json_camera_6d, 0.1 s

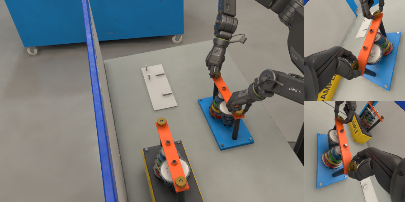R 270 -114 1343, 9 70 70, -52 63 -57, 22, tips 12 23 104, 20 59 105, 4 57 105, -8 33 50, -18 33 45. L 318 35 1184, 10 72 68, 91 21 -36, 22, tips 14 -22 104, 20 -56 105, 5 -57 105, -8 -34 50, -18 -33 45. Base. Camera 1047, -8 -71 -70
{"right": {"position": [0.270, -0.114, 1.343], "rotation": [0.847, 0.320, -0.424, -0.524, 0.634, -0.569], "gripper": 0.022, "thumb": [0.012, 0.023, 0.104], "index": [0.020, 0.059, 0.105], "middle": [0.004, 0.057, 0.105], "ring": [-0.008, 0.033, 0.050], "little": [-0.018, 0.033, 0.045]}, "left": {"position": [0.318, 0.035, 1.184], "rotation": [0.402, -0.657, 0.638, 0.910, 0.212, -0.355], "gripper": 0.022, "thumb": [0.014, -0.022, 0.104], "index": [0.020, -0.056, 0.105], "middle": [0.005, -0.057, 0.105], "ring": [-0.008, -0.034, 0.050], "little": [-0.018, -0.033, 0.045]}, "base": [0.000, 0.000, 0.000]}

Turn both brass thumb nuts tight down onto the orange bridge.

{"right": {"position": [0.268, -0.114, 1.341], "rotation": [0.483, 0.582, -0.655, -0.872, 0.391, -0.295], "gripper": 0.007, "thumb": [0.014, 0.041, 0.098], "index": [0.019, 0.047, 0.102], "middle": [0.004, 0.050, 0.102], "ring": [-0.008, 0.033, 0.049], "little": [-0.017, 0.033, 0.044]}, "left": {"position": [0.316, 0.036, 1.183], "rotation": [0.822, -0.442, 0.360, 0.564, 0.539, -0.625], "gripper": 0.007, "thumb": [0.013, -0.040, 0.098], "index": [0.019, -0.047, 0.103], "middle": [0.005, -0.047, 0.102], "ring": [-0.008, -0.034, 0.049], "little": [-0.018, -0.033, 0.044]}, "base": [0.000, 0.000, 0.000]}
